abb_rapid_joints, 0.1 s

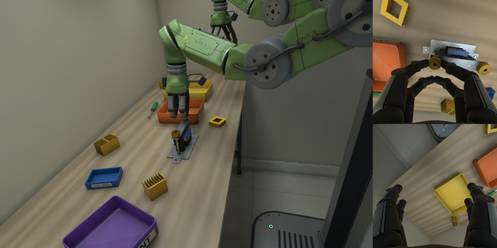R joints 36 -19 84 52 106 163 14, 408 -431 229, 0 0 -100, 55 84 0, 126, tips 18 -74 147, 18 74 147, -18 74 147, -18 -74 147. L joints -29 -5 50 59 42 -125 -9, 480 -9 93, 7 1 -100, -15 99 0, 18, tips 18 17 146, 18 -18 146, -18 -6 142, -18 5 142. Torso joints 782. Base. Camera 212 621 435, 32 -81 -49, -95 -31 -11
T_ROB_R: MoveAbsJ [35.5,-18.5,83.9,52.4,106.5,163.3,14.0], vmax, fine, tool0;
T_ROB_R: g_MoveTo 126.1;
T_ROB_R: Set_thumb [18.4,-73.8,146.7];
T_ROB_R: Set_index [18.4,73.7,146.7];
T_ROB_R: Set_middle [-18.4,73.7,146.7];
T_ROB_R: Set_ring [-18.4,-73.7,146.7];
T_ROB_L: MoveAbsJ [-28.6,-5.3,50.3,58.8,41.7,-125.2,-9.5], vmax, fine, tool0;
T_ROB_L: g_MoveTo 18.2;
T_ROB_L: Set_thumb [18.4,16.6,146.2];
T_ROB_L: Set_index [18.4,-17.6,146.2];
T_ROB_L: Set_middle [-18.4,-5.6,142.2];
T_ROB_L: Set_ring [-18.4,5.4,142.4];
Set_torso [781.6];
Set_base [0.0,0.0,0.0];

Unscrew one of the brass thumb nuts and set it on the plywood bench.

T_ROB_R: Set_middle [-18.4,73.6,146.7];
T_ROB_L: MoveAbsJ [-28.7,-7.1,55.2,54.1,40.4,-125.3,19.4], vmax, fine, tool0;
T_ROB_L: g_MoveTo 3.7;
T_ROB_L: Set_thumb [18.4,-0.5,139.0];
T_ROB_L: Set_index [18.4,5.6,135.8];
T_ROB_L: Set_middle [-18.4,6.7,136.1];
T_ROB_L: Set_ring [-18.4,-5.6,136.0];
Set_base [-0.1,0.1,0.0];
